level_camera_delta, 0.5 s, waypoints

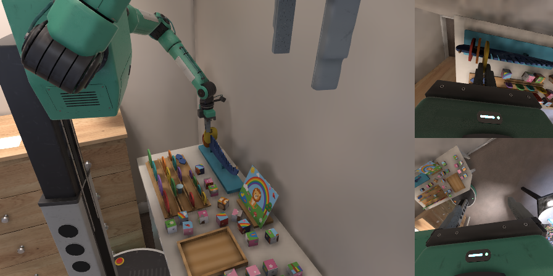R 95 88 309, 0 100 0, 11 0 -99, 110. L -12 731 1297, 1 100 0, 35 0 -94, 5. Base. Camera 889, -1 52 86, 100 2 0

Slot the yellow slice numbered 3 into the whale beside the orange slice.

R500500500500500500500 L499513500500500500495 B500500500
